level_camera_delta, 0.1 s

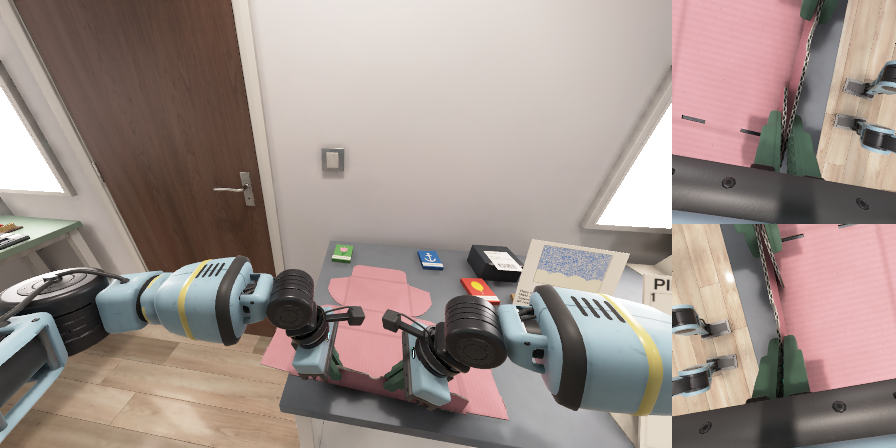R 105 465 235, -41 90 14, 20 -6 98, 3. L 0 470 259, 34 94 -1, -18 6 -98, 8. Base. Camera 527, 0 47 88, 100 0 0

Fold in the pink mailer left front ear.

R500506498499499500521 L500501499499501500493 B500500500
